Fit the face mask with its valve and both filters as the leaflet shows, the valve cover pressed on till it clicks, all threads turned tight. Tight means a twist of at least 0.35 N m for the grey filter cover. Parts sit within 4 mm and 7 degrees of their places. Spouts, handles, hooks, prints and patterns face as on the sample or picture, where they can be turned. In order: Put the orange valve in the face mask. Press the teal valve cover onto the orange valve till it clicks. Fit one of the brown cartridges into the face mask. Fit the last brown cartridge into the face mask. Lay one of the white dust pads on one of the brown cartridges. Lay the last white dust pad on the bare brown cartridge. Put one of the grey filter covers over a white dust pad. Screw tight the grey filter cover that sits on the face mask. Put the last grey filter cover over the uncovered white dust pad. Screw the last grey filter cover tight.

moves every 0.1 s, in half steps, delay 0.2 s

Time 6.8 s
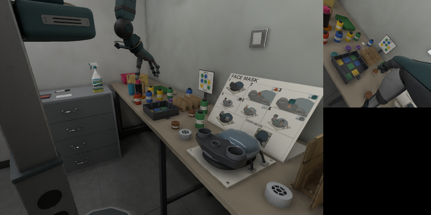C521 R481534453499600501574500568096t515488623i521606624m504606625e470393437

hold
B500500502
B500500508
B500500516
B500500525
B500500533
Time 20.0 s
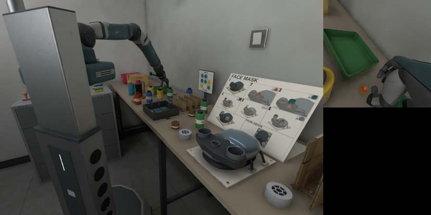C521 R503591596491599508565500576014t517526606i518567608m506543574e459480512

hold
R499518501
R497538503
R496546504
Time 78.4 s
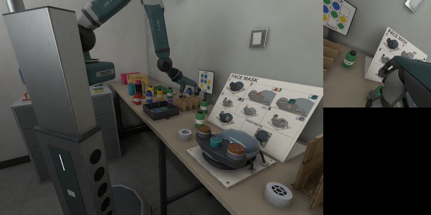C521 R537567468511599512599489506028t515517609i516576608m506543573e479435453

R498504599489466498500
R496506601487466496500
R496508601487466496500
R498506602489466495500
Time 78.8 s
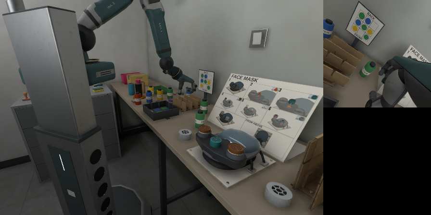C521 R537568489510599506594489532030t515516608i516578608m506543574e478437464

R496506603489466495500
R495506605487466493500
R496506606487466493500
R495508608487466493500
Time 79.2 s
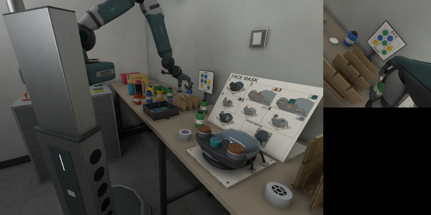C521 R537570510513599499582490557030t515516608i516578608m506543574e476441474

R495506611488466492500
R495506611488466492500
R494508612488466492500
R494508612490466490500
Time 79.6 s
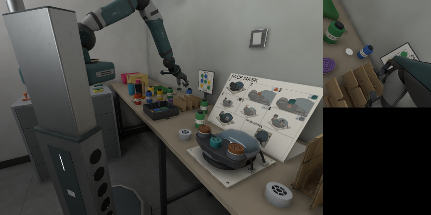C521 R537572533520598493564492577030t515516608i516578608m506543574e474448485

R494510612490468490500
R495516611490470490500
R495530602490472490500
R496546589493476490500
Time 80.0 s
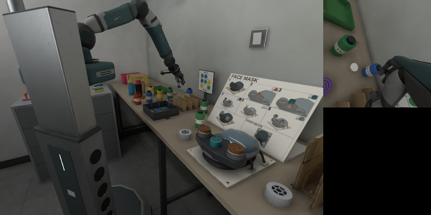C521 R537574556528595490543497590030t515516608i516578608m506543574e471458495

R500564555497486494500
R504574523
R506564503
R506542500501500499500
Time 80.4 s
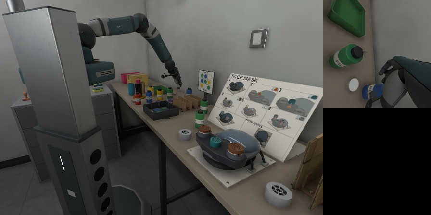C521 R537585572534593489529500596030t515516608i516578608m506543574e471475501

R503520500
R500506500
R499500499500500500500
hold
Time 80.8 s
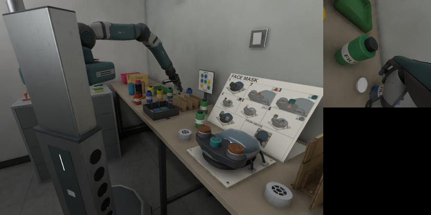C521 R538593572535593490529500596030t515516608i516578608m506543574e472481502

hold
hold
R501518499
R503536497
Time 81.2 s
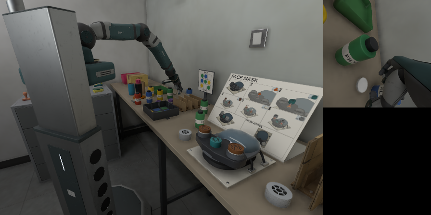C521 R538593572535593490529500596030t515516608i516578608m506543574e472481502

R503544497
R503540497
R501532499500502500500
R503522500
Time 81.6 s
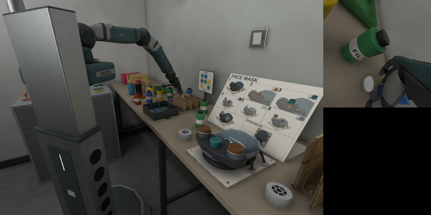C521 R538601571534593489529500596030t515516608i516578608m506543574e472489502

R503516500
R501514499500500500500
hold
hold
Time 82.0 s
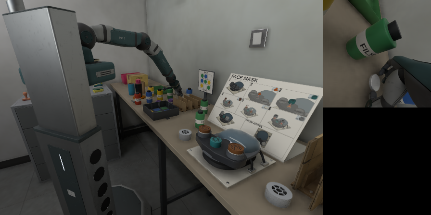C521 R539605571534593489530500595030t515516607i516578607m506543574e473493501

Rt501499500
hold
Rt501503499i500495500
Rt501504499
Rt501505499i501495500
Rt501505500i501495500
Ri501495500
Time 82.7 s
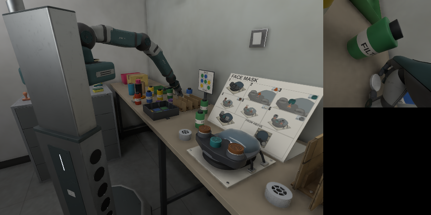C521 R539605571534593489530500595025t516519606i516574607m506543574e473493501

Ri500495500
Rt500499500i500499500m500500499
Rt499501499i500498499m500500497
hold
Rt500504499i500496499m500500497
